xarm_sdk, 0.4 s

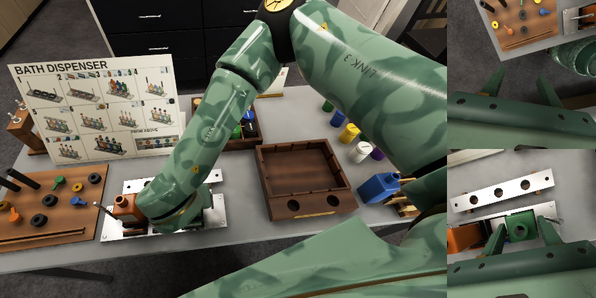R 351 -18 104, 37 -10 -93, -27 -96 0, 59. L 421 414 311, 0 1 -100, -71 -71 -1, 60. Base. Head -22 55. Camera 143 -27 586, 53 -21 -82, -38 -93 0
right.set_servo_cartesian([350.8, -17.8, 104.5, -179.8, -22.2, -15.5])
right.set_gripper_position(456)
left.set_servo_cartesian([421.3, 414.2, 311.2, -179.4, 0.3, -45.0])
left.set_gripper_position(463)
base.move(0.0, 0.0, 0.0)
head.move(-22.1, 55.4)

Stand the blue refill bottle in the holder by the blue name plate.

right.set_servo_cartesian([350.8, -18.5, 126.0, -179.7, -22.2, -15.5])
left.set_servo_cartesian([421.4, 414.0, 311.3, -179.4, 0.3, -45.0])
base.move(0.1, -0.1, 0.0)
